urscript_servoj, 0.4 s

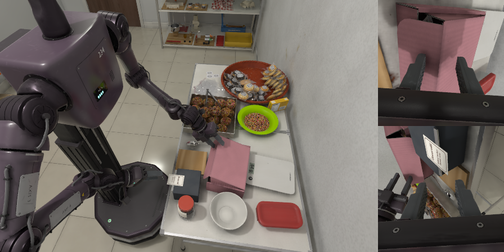R joints 11 58 -102 116 49 -13 -45, 281 -88 118, 70 50 -51, -56 -6 -83, 39. L joints -4 18 -32 103 15 -57 -68, 508 122 126, 62 -2 -78, 78 -2 62, 42. Torso joints 793. Base. Camera 539 -483 971, -17 62 -77, 97 23 -3
servoj([0.2006, 1.0043, -1.7743, 2.0218, 0.8597, -0.2225, -0.7820]) # right
rq_move(166) # right
servoj([-0.0611, 0.3205, -0.5666, 1.7985, 0.2694, -0.9945, -1.1932]) # left
rq_move(158) # left
set_torso([0.793])
set_base([0.000, 0.000, 0.0000])

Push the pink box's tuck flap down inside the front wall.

servoj([-0.0039, 0.2321, -0.4657, 1.7955, 0.1344, -1.1848, -1.2080]) # left
set_base([0.000, 0.000, 0.0001])
